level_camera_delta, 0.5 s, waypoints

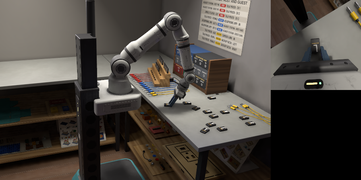R 259 781 1701, -47 88 5, 10 0 99, 31. Base. Camera 796, 1 38 93, 100 -3 0

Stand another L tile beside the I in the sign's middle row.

R499482507502500497491 B500500500
